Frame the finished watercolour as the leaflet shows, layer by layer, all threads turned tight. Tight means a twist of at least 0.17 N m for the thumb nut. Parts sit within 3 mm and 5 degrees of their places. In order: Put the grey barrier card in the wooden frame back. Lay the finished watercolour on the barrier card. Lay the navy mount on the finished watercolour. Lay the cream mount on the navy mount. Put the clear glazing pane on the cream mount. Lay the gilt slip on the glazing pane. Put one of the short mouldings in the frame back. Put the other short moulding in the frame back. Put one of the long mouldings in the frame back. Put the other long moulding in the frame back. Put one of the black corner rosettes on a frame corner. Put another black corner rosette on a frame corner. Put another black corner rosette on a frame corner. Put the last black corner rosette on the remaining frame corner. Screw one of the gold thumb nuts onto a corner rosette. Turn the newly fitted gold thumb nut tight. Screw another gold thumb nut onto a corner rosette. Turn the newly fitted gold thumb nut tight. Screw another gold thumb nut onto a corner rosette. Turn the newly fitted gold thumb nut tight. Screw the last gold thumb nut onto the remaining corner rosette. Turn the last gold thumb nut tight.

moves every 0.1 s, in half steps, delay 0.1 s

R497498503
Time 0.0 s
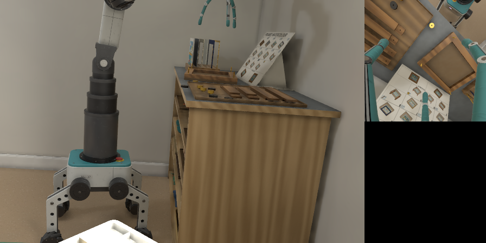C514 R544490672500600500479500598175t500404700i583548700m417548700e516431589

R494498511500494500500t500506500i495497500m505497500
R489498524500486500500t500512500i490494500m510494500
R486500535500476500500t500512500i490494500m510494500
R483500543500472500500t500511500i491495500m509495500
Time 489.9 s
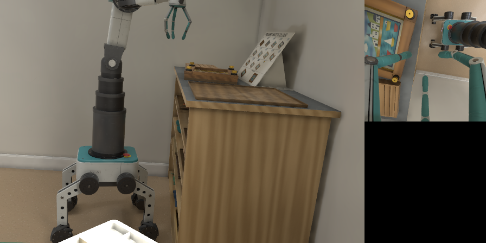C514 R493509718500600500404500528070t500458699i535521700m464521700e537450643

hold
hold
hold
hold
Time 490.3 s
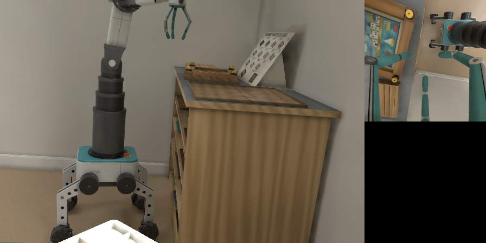C514 R493509718500600500404500528070t500458699i535521700m464521700e537450643

hold
hold
hold
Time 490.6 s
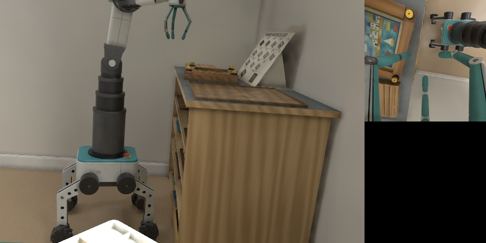C514 R493509718500600500404500528070t500458699i535521700m464521700e537450643

hold
R499498501
done
